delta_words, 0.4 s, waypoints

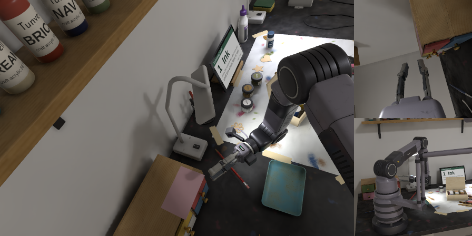R -31 574 226, -84 0 -54, 0 100 -1, 24. Camera 736, -19 79 58, 97 23 0

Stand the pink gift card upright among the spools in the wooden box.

R left 22 down 27 near 6 tipaway 0
